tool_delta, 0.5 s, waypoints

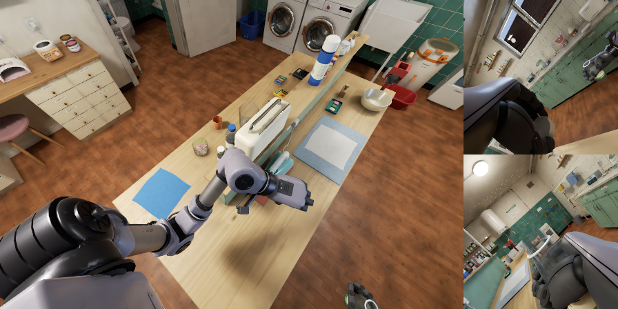R 407 740 -67, -14 16 98, 99 -6 15, 0, tips 15 38 121, 21 53 122, 5 44 119, -11 48 119, -31 62 108. L 186 544 154, 39 91 11, -87 33 36, 29, tips 15 -23 124, 22 -66 126, 5 -68 126, -12 -60 122, -31 -61 109. Base. Camera 921, 0 86 51, 100 0 0

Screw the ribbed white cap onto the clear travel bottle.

R562482610517501496500t500513496i500492498m500497498r500499500l492498500 L461454492490512503485t503476493i499515495m500511496r500500500l500500500 B500500500
